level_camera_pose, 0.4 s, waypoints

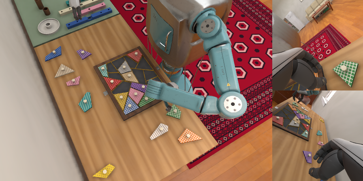R -323 804 920, 0 100 0, 7 0 -100, 25, tips 15 27 124, 21 67 125, 4 66 125. L 149 910 457, 0 100 0, -72 0 -69, 25, tips 15 -27 124, 21 -67 125, 4 -66 125. Base. Camera 986, -1 88 48, 100 1 0
R419701480500600500507500400025t500500500i500500500m500500500 L537727364500600500428500431025t500500500i500500500m500500500 B500500500

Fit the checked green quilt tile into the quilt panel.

L543724356500600500426500433025m500501500
